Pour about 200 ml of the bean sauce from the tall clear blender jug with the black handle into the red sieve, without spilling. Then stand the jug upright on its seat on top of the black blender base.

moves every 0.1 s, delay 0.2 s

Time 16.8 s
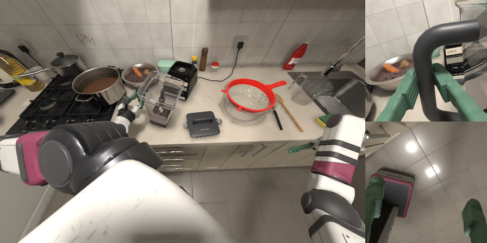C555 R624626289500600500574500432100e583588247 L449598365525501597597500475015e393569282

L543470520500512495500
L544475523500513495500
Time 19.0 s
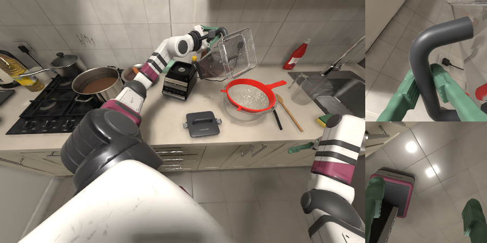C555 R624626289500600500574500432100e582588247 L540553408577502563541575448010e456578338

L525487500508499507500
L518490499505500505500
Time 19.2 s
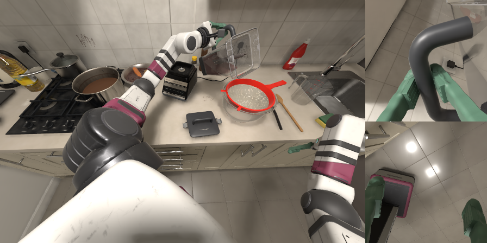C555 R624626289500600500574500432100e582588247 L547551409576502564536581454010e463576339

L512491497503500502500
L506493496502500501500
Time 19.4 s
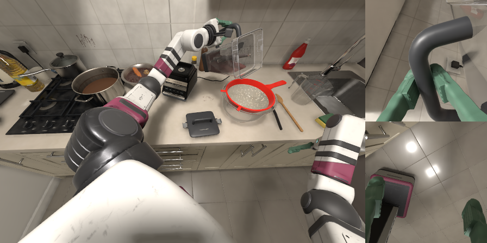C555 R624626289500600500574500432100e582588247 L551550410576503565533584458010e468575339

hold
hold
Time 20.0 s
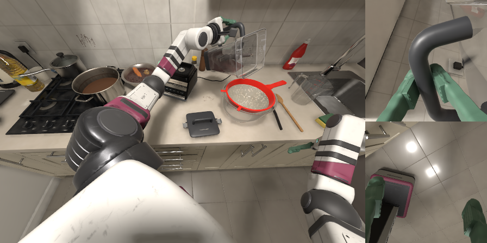C555 R624626289500600500574500432100e582588247 L553549410576503565532585459010e470575339

L502497494502499502500
L504498492504498503500
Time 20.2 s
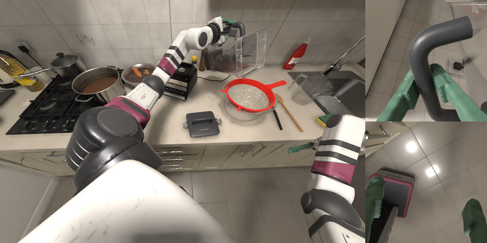C555 R624626289500600500574500432100e582588247 L553549410576503565531586459010e470575339

L506500489505498505500
L506500488505499506500
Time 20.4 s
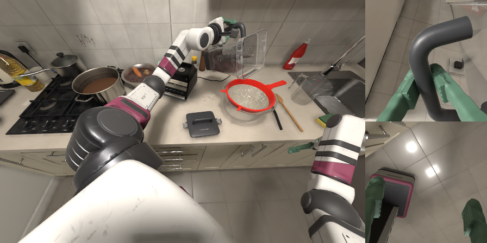C555 R624626289500600500574500432100e582588247 L554550408574503567529589464010e471575339

L506499489505499505500
L505499490505499505500
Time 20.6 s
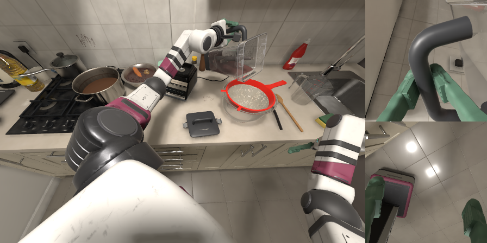C555 R624626289500600500574500432100e582588247 L556551407573504568525591467010e471576339

L504498491504499504500
L502498492503499503500
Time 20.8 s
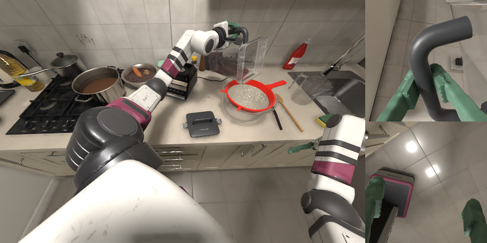C555 R624626289500600500574500432100e582588247 L557552405572504569522593471010e472577338

L502497493503499502500
L501497494502500502500
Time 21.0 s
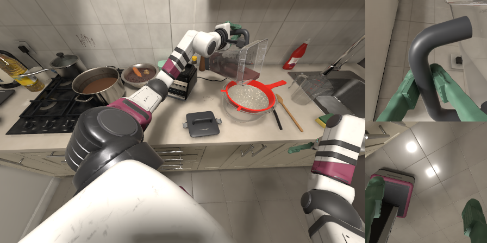C555 R624626289500600500574500432100e582588247 L558552405572504569521594473010e473578338

L501496494502500502500
L501496494
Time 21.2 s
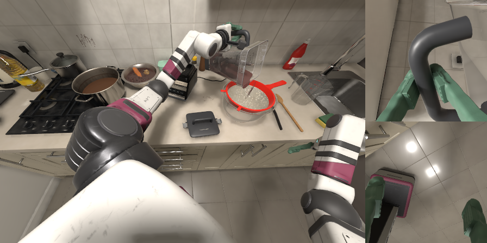C555 R624626289500600500574500432100e582588247 L558552404572504570520594474010e473578338

L501496494502500501500
hold
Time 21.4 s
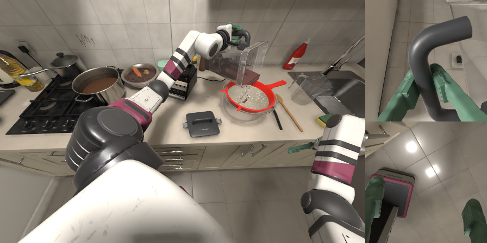C555 R624626289500600500574500432100e582588247 L559552403571504570519595475010e474578338

L499496496501499502500
hold
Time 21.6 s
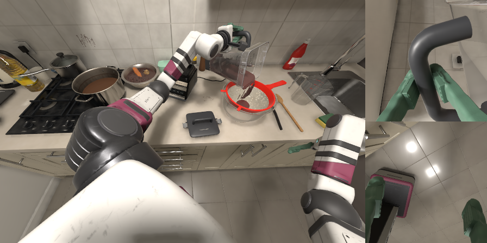C555 R624626289500600500574500432100e582588247 L559553403571504570518595476010e474579337

hold
L499495496
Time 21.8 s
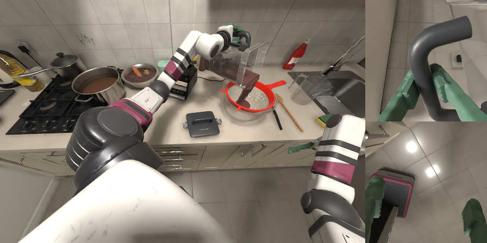C555 R624626289500600500574500432100e582588247 L559553403571505571517595476010e474578337

hold
hold
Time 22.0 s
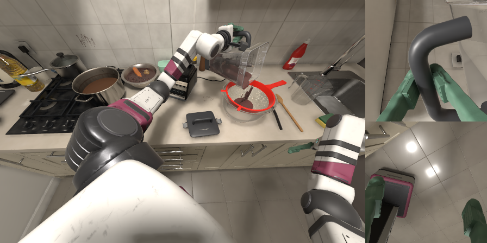C555 R624626289500600500574500432100e582588247 L559553403571505571518595476010e474578337

hold
hold
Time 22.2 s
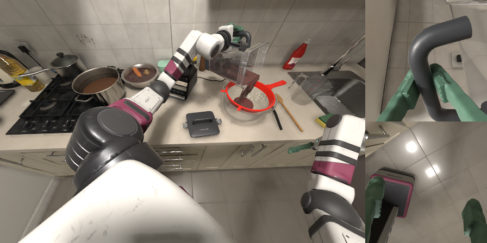C555 R624626289500600500574500432100e582588247 L559553403571505570518595476010e474578337

hold
L498495495
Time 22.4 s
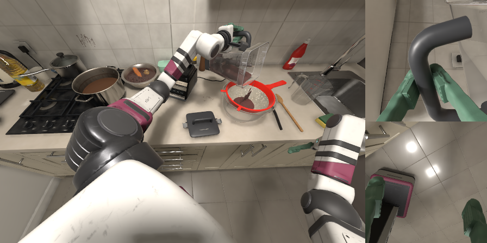C555 R624626289500600500574500432100e582588247 L559553403571505570518595476010e474578337

L498494494
L498494495
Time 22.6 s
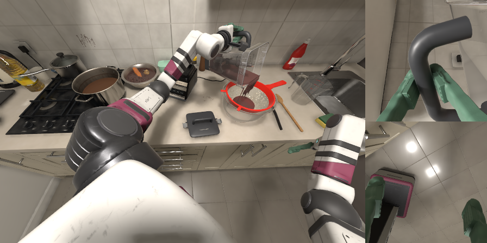C555 R624626289500600500574500432100e582588247 L559552403571505570518595476010e474578337

hold
hold
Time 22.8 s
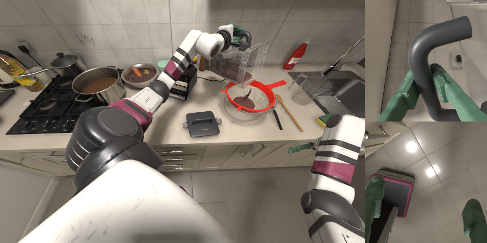C555 R624626289500600500574500432100e582588247 L559552402571505571518595476010e474578338

L499496497501500500500
hold
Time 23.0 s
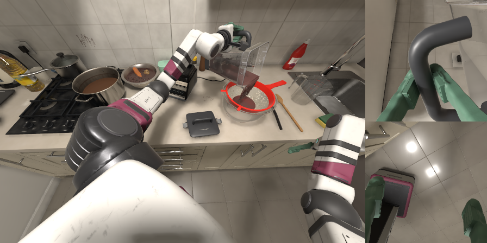C555 R624626289500600500574500432100e582588247 L559552402571505571518595476010e474578338

L499496496
hold
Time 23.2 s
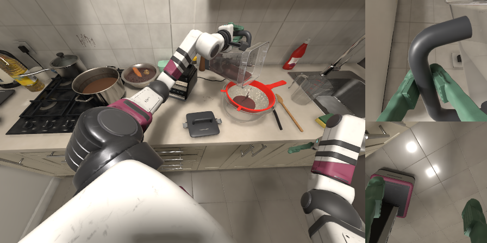C555 R624626289500600500574500432100e582588247 L559552402571504571518596476010e474579337

L499495496501500501500
L500495496
